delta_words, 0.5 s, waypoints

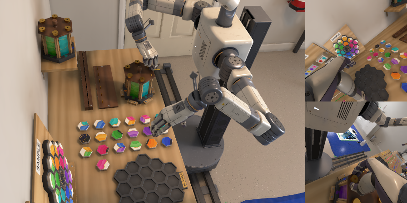R 94 1034 1180, 1 100 0, 73 0 -68, 23, tips 15 27 125, 24 65 126, 6 66 125, -10 40 66, -21 39 60. L 155 890 687, 0 100 0, 98 0 21, 96, tips 15 12 123, 21 -106 124, 4 -106 125, -13 -107 122, -28 -104 102. Base. Camera 1197, 8 74 67, 99 -11 0

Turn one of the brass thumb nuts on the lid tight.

R left 1 away 1 cw 5 close 22t503532488i498486495m499486494r500500495l501501495 L up 1 away 1 B500500500
